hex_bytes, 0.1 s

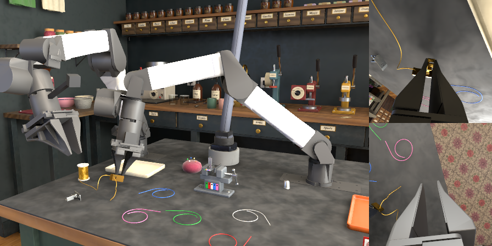R -230 174 654, 35 88 -32, -55 -9 -83, 22. L -173 289 827, -16 95 -25, 94 23 26, 10. Camera 1179, 0 18 98, 100 0 0

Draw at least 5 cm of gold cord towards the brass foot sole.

7FD8197FC7EF7FE7F9B4E80A84580979A815827FE9
